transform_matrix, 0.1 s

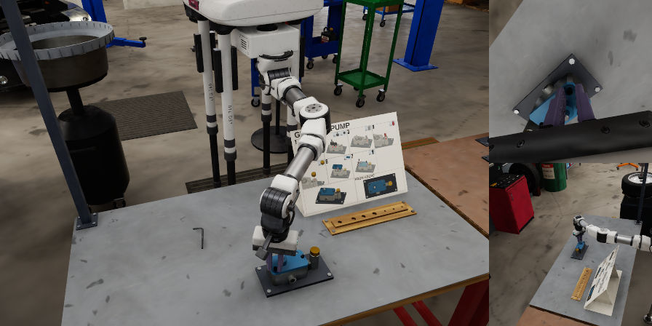R 846 -301 82, -1 1 -100, -58 -82 0, 16. Base. Camera 1452 -618 872, -78 31 -55, 39 92 -3
matrix: 0.815 -0.579 -0.008 0.846 -0.579 -0.815 0.006 -0.301 -0.010 0.000 -1.000 0.082; gripper: 0.016
base: 0.000 0.000 0.000

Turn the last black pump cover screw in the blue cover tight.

matrix: 0.934 -0.357 -0.005 0.847 -0.357 -0.934 0.011 -0.303 -0.008 -0.009 -1.000 0.088
